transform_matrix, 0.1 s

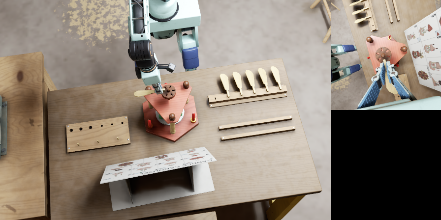R 487 -73 259, 1 15 -99, 100 0 1, 7. Base. Camera 1286 -96 1747, -43 2 -90, 14 99 -4
matrix: -0.002 1.000 0.010 0.487 0.989 0.001 0.148 -0.073 0.148 0.010 -0.989 0.259; gripper: 0.007
base: 0.000 0.000 0.000

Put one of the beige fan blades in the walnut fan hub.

matrix: -0.002 1.000 0.010 0.487 0.989 0.001 0.148 -0.073 0.148 0.010 -0.989 0.254; gripper: 0.000
